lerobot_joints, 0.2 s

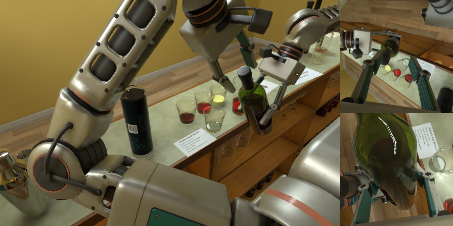R joints 120 38 -84 130 -84 75 -13, 337 -23 157, 7 50 -87, 100 -7 4, 72. L joints 106 37 -37 113 -93 124 -127, 305 120 347, 2 -60 -80, 7 80 -60, 60. Torso joints 349. Camera 28 495 568, 67 -45 -59, -59 -81 -5
{"right_j1.pos": 119.6, "right_j2.pos": 38.0, "right_j3.pos": -84.1, "right_j4.pos": 129.7, "right_j5.pos": -84.2, "right_j6.pos": 75.0, "right_j7.pos": -12.7, "right_grip.pos": 50, "left_j1.pos": 105.6, "left_j2.pos": 37.3, "left_j3.pos": -37.2, "left_j4.pos": 112.9, "left_j5.pos": -93.2, "left_j6.pos": 124.0, "left_j7.pos": -127.4, "left_grip.pos": 42, "t1.pos": 349.3}

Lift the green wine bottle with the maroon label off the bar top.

{"right_j1.pos": 119.5, "right_j2.pos": 35.3, "right_j3.pos": -85.5, "right_j4.pos": 131.0, "right_j5.pos": -84.3, "right_j6.pos": 76.7, "right_j7.pos": -13.7, "right_grip.pos": 43, "left_j1.pos": 105.3, "left_j2.pos": 35.8, "left_j3.pos": -39.4, "left_j4.pos": 113.4, "left_j5.pos": -94.3, "left_j6.pos": 123.5, "left_j7.pos": -131.5, "left_grip.pos": 42, "t1.pos": 350.1}
